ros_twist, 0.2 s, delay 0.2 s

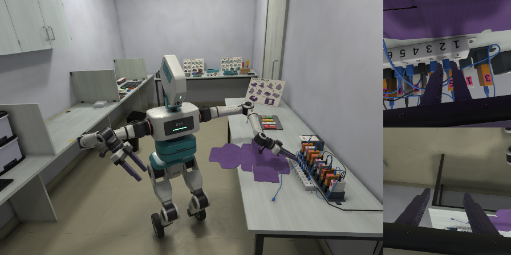R 428 -330 212, 33 47 -82, -82 57 0, 70. L 536 612 65, 44 73 -53, -85 53 1, 18. Base. Camera 1387 -480 860, -83 38 -40, 44 90 -6

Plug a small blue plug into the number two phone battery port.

right_twist: {linear: {x: 0.000, y: 0.000, z: 0.000}, angular: {x: 0.00, y: 0.00, z: 0.00}}
right_gripper: {position: 0.070}
left_twist: {linear: {x: 0.010, y: -0.128, z: 0.078}, angular: {x: -0.48, y: -0.18, z: 0.05}}
left_gripper: {position: 0.023}
cmd_vel: {linear: {x: 0.000, y: 0.000}, angular: {z: 0.00}}
